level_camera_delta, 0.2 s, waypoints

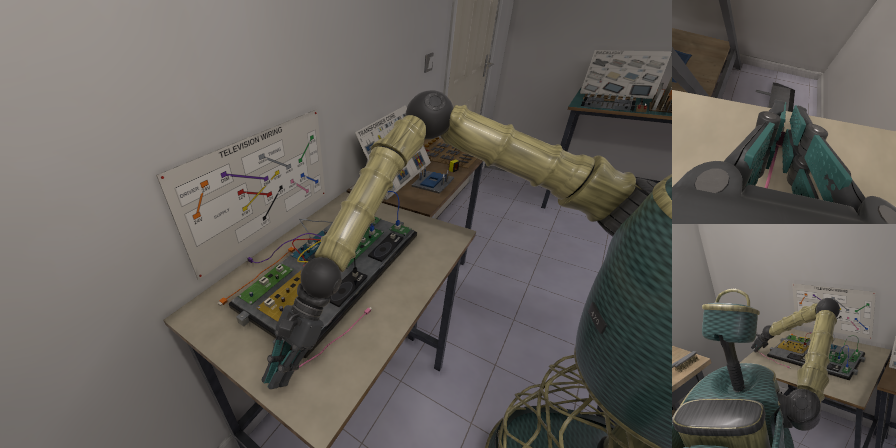R -171 665 425, -46 73 -50, -73 1 68, 9. Base. Camera 718, -4 55 83, 100 7 0

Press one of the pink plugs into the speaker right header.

R545409545528500474495 B500500500
